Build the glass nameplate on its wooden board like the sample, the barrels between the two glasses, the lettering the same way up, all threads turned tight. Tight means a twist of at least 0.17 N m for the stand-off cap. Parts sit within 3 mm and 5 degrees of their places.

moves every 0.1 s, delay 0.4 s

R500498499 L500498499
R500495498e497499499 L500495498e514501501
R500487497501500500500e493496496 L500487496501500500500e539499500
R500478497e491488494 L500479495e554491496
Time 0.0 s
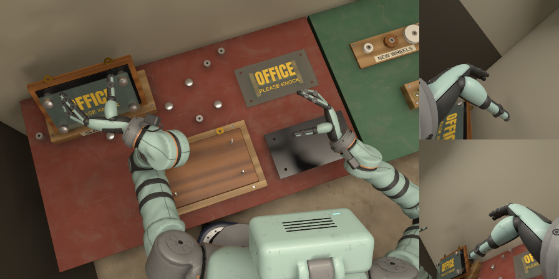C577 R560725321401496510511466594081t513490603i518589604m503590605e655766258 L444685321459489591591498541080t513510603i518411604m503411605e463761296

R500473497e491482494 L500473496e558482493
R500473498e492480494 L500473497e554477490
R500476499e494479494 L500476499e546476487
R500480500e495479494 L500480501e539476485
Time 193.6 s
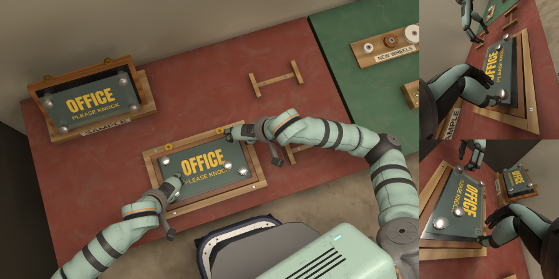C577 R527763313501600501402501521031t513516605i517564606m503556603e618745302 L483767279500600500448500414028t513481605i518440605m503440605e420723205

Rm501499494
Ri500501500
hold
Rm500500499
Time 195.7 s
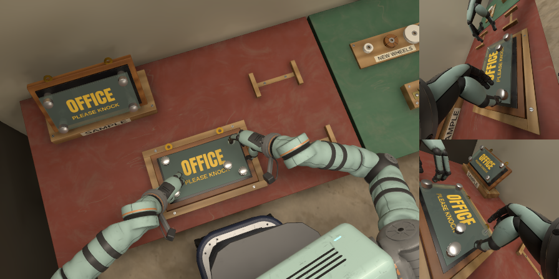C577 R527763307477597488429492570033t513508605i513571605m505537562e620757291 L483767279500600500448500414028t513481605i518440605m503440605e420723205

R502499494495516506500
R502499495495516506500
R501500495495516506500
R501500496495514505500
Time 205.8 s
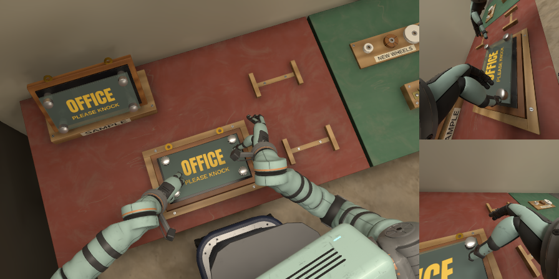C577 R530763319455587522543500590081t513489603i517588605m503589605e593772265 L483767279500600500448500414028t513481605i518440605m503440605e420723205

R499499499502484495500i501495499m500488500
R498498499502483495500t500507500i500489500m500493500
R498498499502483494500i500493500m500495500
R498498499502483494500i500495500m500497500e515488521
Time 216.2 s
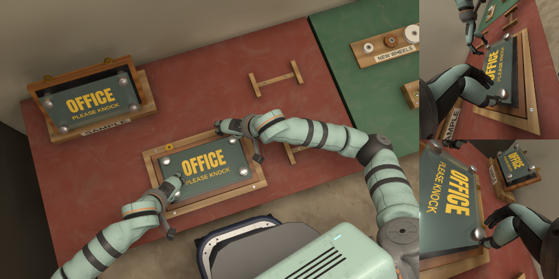C577 R520774319500600500407500536030t506517604i518559605m503559605e613747302 L483767279500600500448500415028t513481605i518440605m503440605e420723205

R510500518t500501500
R512500525t498498500
R515499523m499493499e510497501
R496499519m500493499
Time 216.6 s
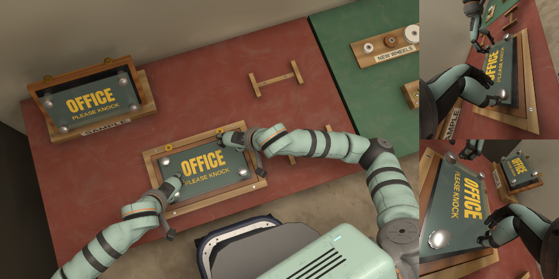C577 R523773310500600500407500536028t513519604i518559605m503560605e616749300 L483767279500600500448501414028t513481605i518440605m503440605e420722205

R474499512i499492499m500498500
R479498497m500501500
R494498484i500499500
R493498481i500501500
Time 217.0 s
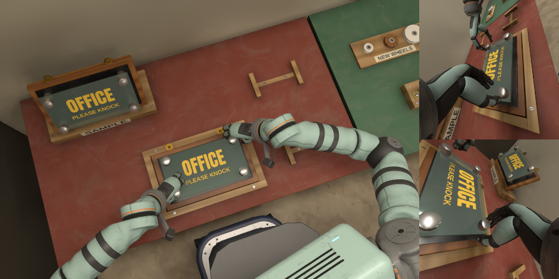C577 R527774318500600500407500536032t513519604i519566606m503561605e620747301 L482767279500600500448500414028t513481605i518440605m503440605e420723205

R490498482t506503501
R506498478t508508500
R524498476t507512500
R522499485t502505500
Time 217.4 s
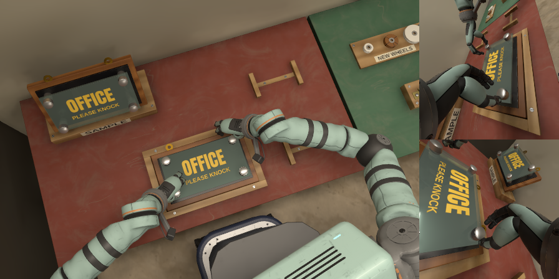C577 R520774319500600500407500536030t507516604i518559605m503559605e613747302 L483767279500600500448500415028t513481605i518440605m503440605e420723205

R510499495t499500500
hold
Rm500498500
R501499502 L501499500
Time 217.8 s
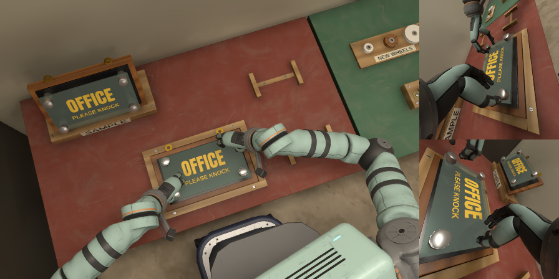C577 R523774310500600500407500536029t514519604i518560605m503560605e616749300 L482767279500600500448501414028t513481605i518440605m503440605e420723205

R501499512 L507501502
R502499523m499498500 L513504505
R511499528m499499500 L516507506
R516500526 L516509505
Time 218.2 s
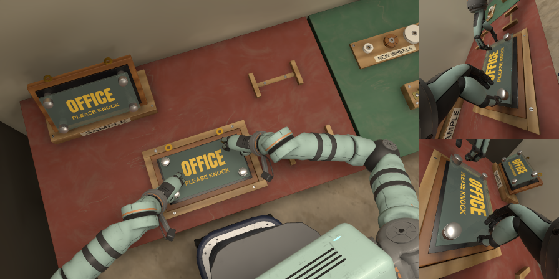C577 R525774309500600500407500536029t513519604i518560605m504561605e618749299 L483767279500600500448500414028t513481605i518440605m504440605e420723205

R497500520i499495500m499492498 L511510502
R474499512i499491499m499498499 L503512499
R478498497m500501500 L489513499t505495500
R492499485i500499500 L478513501t507493500
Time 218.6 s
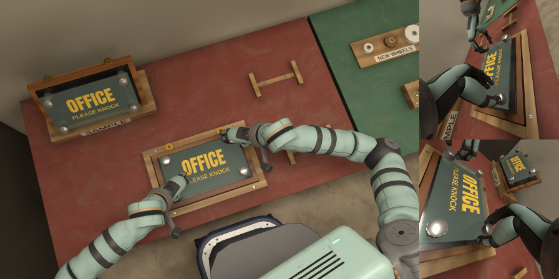C577 R525773316500600500406500535033t513519604i519564606m504565607e619747301 L487769280501600500448501414028t513481605i518440605m504440605e422728210

R491500483t503502500i500501500e493508495 L479513509t504496500
R487499485t504504500 L482513513501500499500
R504499482t505506500 L477513497t494500501
R523499481 L473512479t489501502
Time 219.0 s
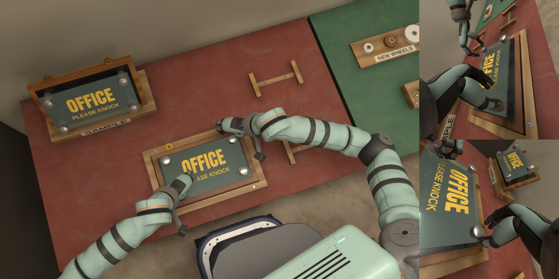C577 R521773320500600500407500536029t510517604i518559605m503558605e613746303 L488770281499600500448499415030t511483604i518440605m504440605e423729211

R519499498t500501500 L491510480t486510505
R508498516 L516502487t492507502
R512498524m499496499 L524498485t498503500
R517499522m499494499 L524499482i501503500e505513496
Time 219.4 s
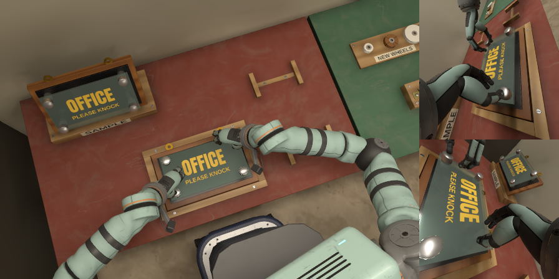C577 R520774312500600500407500536029t513518605i518560605m504560605e613749300 L480771282500600499448499414018t525471600i518440605m504440605e421724207

R498498517m499495499 L522499502i502508500
R474498510i499492500m500499500 L518499523i501508499
R477498497i500498500m500501500 L500499521i501502500m501503500
R492499486 L485499510m500501500
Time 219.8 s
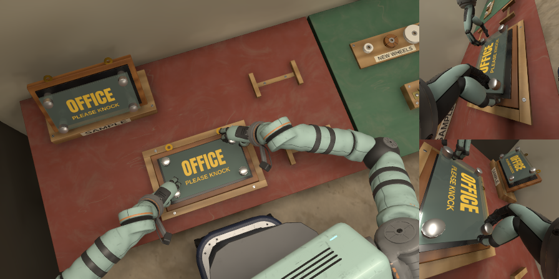C577 R525774316500600500407500536031t513520605i519564606m504563606e619747301 L481774276500600500449501414032t512481605i516433606m503440605e420725201

R493499482 L483499511t495497500i500499500
R489499483 L484499513t489498500
R505499481t505507499 L476499498t486491499i499504499m500502499
R524500481t503506499 L473499480t487478497i499509498m500504499
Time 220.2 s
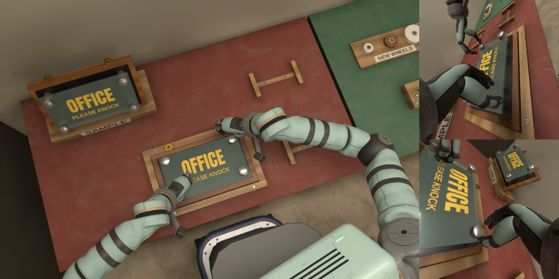C577 R520774320500600500407500536030t510517605i518559605m504559605e613746303 L487774280500600500448500414030t517484605i518442605m504440605e423731208

R521500497t500501500 L495498480t498473493i499514496m500507498
R511499516 L519498487t499502501i500495501m500498501
R514499524m499495499 L525498485i501490502
R517499522m499493499e510497500 L527498480i503487503
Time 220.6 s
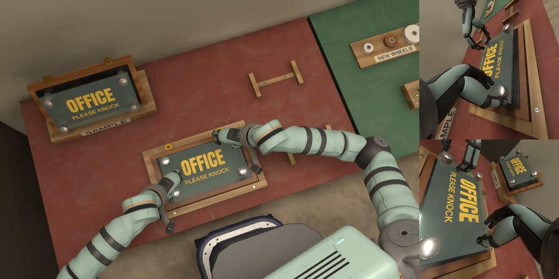C577 R520773312500600500407500536029t513518605i518559605m504560605e613748301 L479774282500600500449500414032t517486605i518442605m503441605e421726205

R498498516 L532498499i505490502m500497501
R476498510i499497500m500499500 L530499520i508503500m501501500
R478498497m500501500 L505499521i503503500
R491499487 L484499510t499499499i500504499
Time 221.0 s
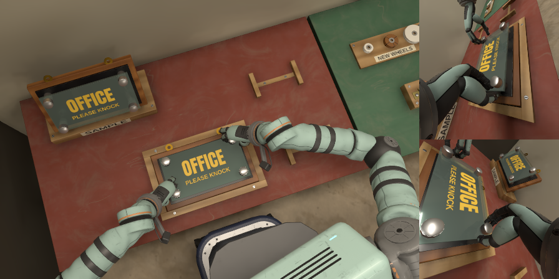C577 R525774317500600500407500536031t513519605i519563606m504562605e619747301 L478774276499600501449500414018t513475604i513446604m503443605e420725200

R490499483 L481499511500500500500t495497499
R488499483t506503500 L482499513
R506499479t508508500 L475499496t485494499i499501500e494487483
R527500479t506509499 L470499478t478488499e491476464
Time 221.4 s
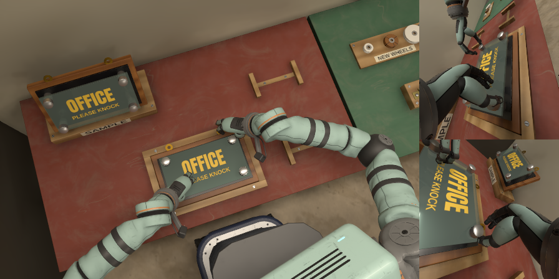C577 R521774320500600500407500536029t510518605i518559605m503559605e613746302 L488774281500600500448500414033t517484605i519436606m503440606e423731209

R523500497t501503499 L492499479
R511499516t499500500 L517498486t498498500
R513499525m499496499 L524499485t503501501
R517499525m499493499 L524499483i502505500
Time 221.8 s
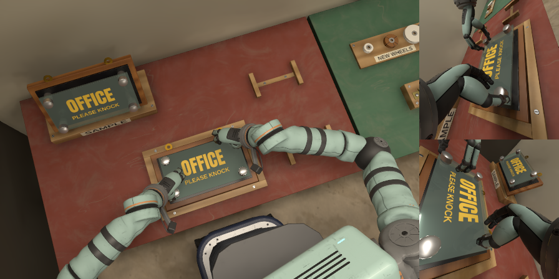C577 R520773312500600500407500536030t513517605i517559605m503560605e613748301 L480774282500600500449500414034t520487605i518440605m504440605e421727205

R497499520m499493498 L524499503i503511500
R473498511i499492499m500498500 L523499524i502512499m503505499
R476498497i500498499m500501500 L503499522i501505499
R491499487 L484499510i501500500m500501500
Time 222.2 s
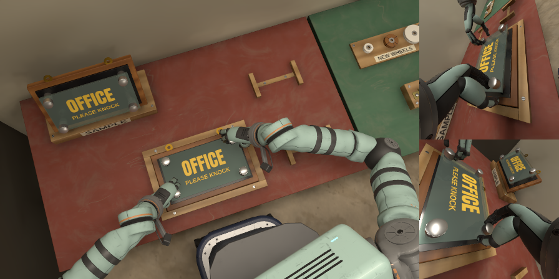C577 R525774316500600499406500535032t514519604i519564606m504565606e619747301 L480774275500600501449501414032t511480604i515431606m503440605e421726200

R492499483i500501500m500501500 L482499511t495495499i500497500
R489499482t507503500 L484499513t490494499
R506499477t511506500 L475499496
R525499476t511511500 L469499477t478485499m500499500
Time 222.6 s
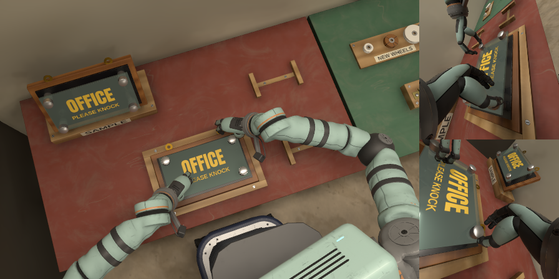C577 R520774320500600500407500536030t510517605i518559605m504559605e613746303 L488774281500600500449499414031t517485605i518443605m504440605e424732209

R521499496t505505500e521503494 L491499478t487489498
R510499516t501500500 L517498487t498498500
R514499525m499496499 L525498486t502502501i500501500
R518499525 L525499482t503503501i501504500
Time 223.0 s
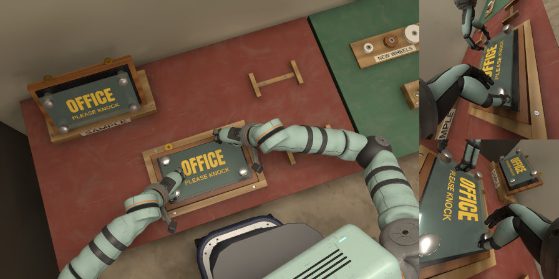C577 R520774313500600500407500536031t510516605i518560605m504560605e613748301 L480774282500600500449500414034t521487605i518441605m503441605e422727205

R497498519m499493498 L523499502i502511500
R474498510i499491499m500498500 L521499522i501511499m503506499
R482498496i500497499m500500501 L499499517i501504500e504508516
R501499485i500499500m500501501 L481499501i500499500m500501500
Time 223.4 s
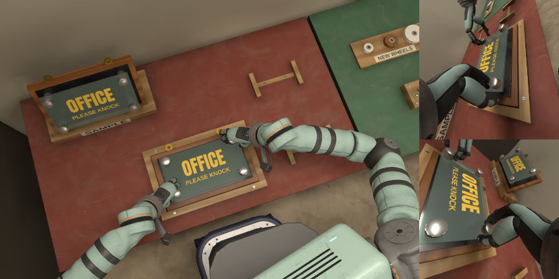C577 R525774316500600499406500535032t513520604i519565606m504565606e620747301 L480774275500600500449500414031t511479604i516431606m503440605e421726200

R506499486i500501500m500501500 L484499496
R503499494 L494499498t495497499i500498500
Li500498500
Lt499499500
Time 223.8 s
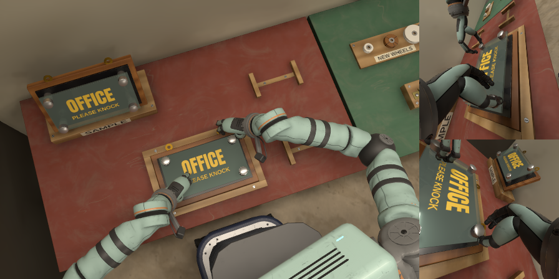C577 R521774320500600500407500536027t511519604i518559605m503559605e614746302 L487774280500600500449500414029t516484605i518443605m504441605e423731207

Lt500500501
hold
Lt501501500
hold
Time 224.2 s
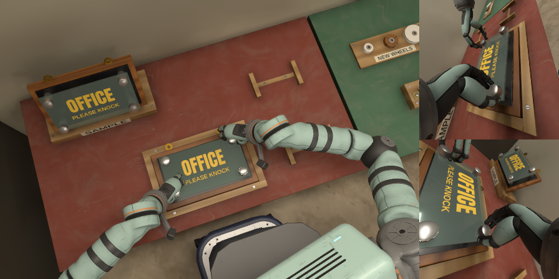C577 R523774317500600500407500536028t513519604i518560605m503560605e616747301 L482774279500600500448500414027t512481604i518441605m503440605e422728204

hold
Li500501500
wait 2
L503499497
L504499496
L503498497
hold
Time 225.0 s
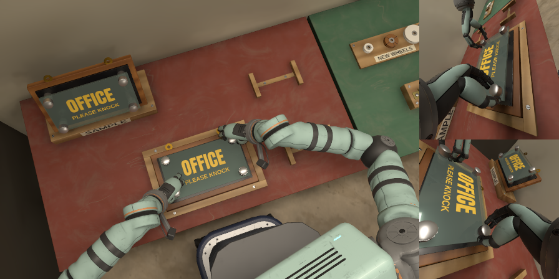C577 R523774317500600500407500536028t513519604i518560605m503560605e616747302 L482774279500600500448500414028t513481604i518440605m503440605e422728204

hold
Rt500502500i500499500m500497500 L501499499t500497500i500503500m500503500
R502499499t500504500i500496500m500495500 Lt500495500i500505500m500505500
Rt500504500m500495500
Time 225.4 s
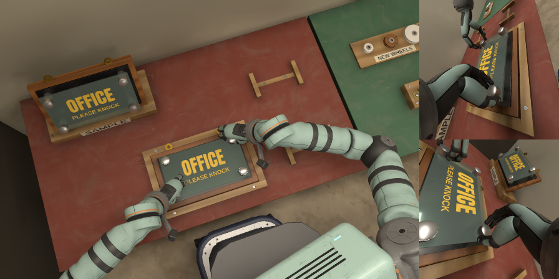C577 R523774317500600500407500536028t513519604i518560605m503560605e616747302 L483774278500600500448500414028t513481604i518441605m503440605e422729204

Rt500504500i500496500m500495500 Lt500496500i500505500m500505500
Rt500503500i500498500m500495500 L501499499t500501500i500501500m500505500
Rt500499500i500501500m500499500 Lt500499500i500501500m500501500
Rt501511497i500493498m500497498 Lt501487496i500509497m500503498
R501499499500501500500t502523491i499485495m500493496 L501499499500501500500t503474490i499516494m500507496
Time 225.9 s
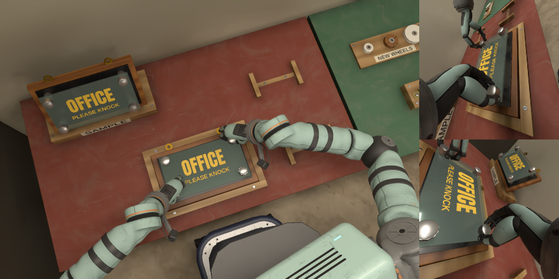C577 R523774317500600500407500536020t513523604i518557605m503555605e616747301 L483774278500600500448500414020t513478605i518445606m503445605e422729203

R501499499500505500500t502524491i499484495m500492496 L501499499500505500500t504468485i499521491m501510495
R500498499500509500500t503521492m501492497 L501498499500509500500t503469486m501510496
R500498499500510500500t504521492 L501498500500510500500m501511496
R501498499501511500500t505524491i499485495m501491497 L501498500500511500500t501476491i497514495m500509497
R501498499501511501500t506527489i499483494m500490496 L501498500500511500500t501476490i497515494
R501498500500511501500t508530486i499481492m500488495 L501498500500511500500t501473488i498517493m501509496
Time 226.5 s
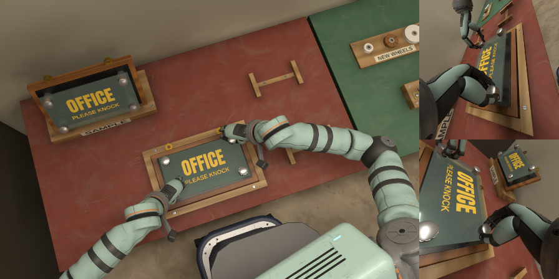C577 R523774317500600500408500539016t511525604i518555605m503553605e616747301 L483774278500600500445500416015t513475604i518447605m503446605e422728204

R501498500500511500500 L501498500500511500500t501470486i499520492m501510496
R501498500500511500500t510530486 L501498500500511500500t500470486
R501498500500511500500t511530486 L501498500500511500500
R501498500500511500500 L501498500500510500500t497471486
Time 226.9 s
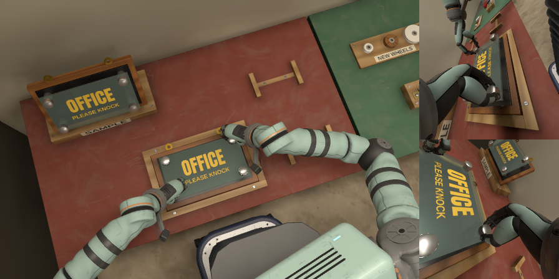C577 R523774316500600500416500554016t509525604i517554605m504554605e614749300 L483774278500600500433500426015t515475604i518447605m503447605e421726205

R502498500500507500500 L501498500500506500500
Rt513530486
hold
Lt495471487i497520491
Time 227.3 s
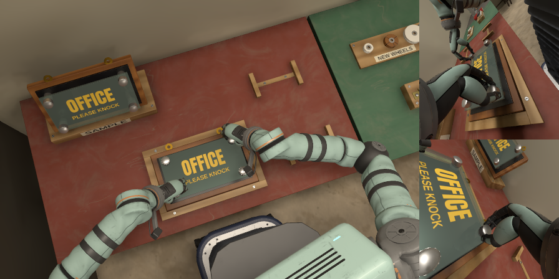C577 R522774316500600500425500567016t507525603i517553604m503554605e612751298 L483774278501600500421500438013t518474604i519448605m503449605e420724207

R501498499500501500500 L501498500500501501500
R501498499500506500500 L501498500500506501500
R500498499500510500500 L500498501500510500500t495471486
R500498499500512500500 L500498502500511500500
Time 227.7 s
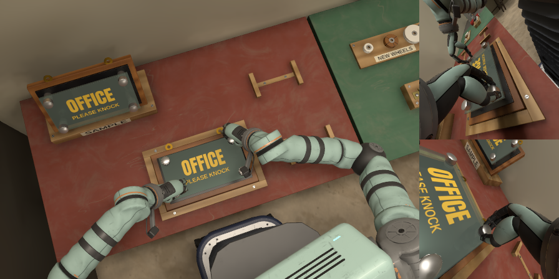C577 R523774316500600500429500571016t508525604i517554605m503553605e611752298 L483774278501600500418501443013t518474604i520448605m503449605e420724208

R500498499500513500500 L500498502501512501500t494470486
R500498499500513500500 L500498502501513500500
R500498499500513500500t513530486 L500498502500513500500t491471486i503521491
R500499500500513500500 L500498503500512500500
